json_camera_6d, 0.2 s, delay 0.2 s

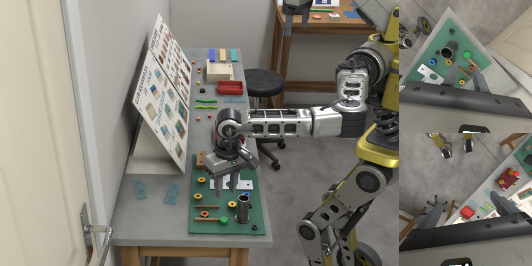R 343 -371 1617, -1 85 52, -62 40 -67, 110. L 70 154 1219, -1 85 53, -86 27 -44, 34. Camera 889, 1 -85 -52
{"right": {"position": [0.343, -0.371, 1.617], "rotation": [0.783, 0.334, -0.525, -0.622, 0.402, -0.672], "gripper": 0.110}, "left": {"position": [0.070, 0.154, 1.219], "rotation": [0.512, 0.457, -0.727, -0.859, 0.267, -0.437], "gripper": 0.034}}

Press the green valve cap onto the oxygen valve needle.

{"right": {"position": [0.343, -0.371, 1.617], "rotation": [0.782, 0.334, -0.526, -0.623, 0.402, -0.671], "gripper": 0.110}, "left": {"position": [0.068, 0.211, 1.248], "rotation": [0.537, 0.447, -0.715, -0.844, 0.274, -0.462], "gripper": 0.034}}
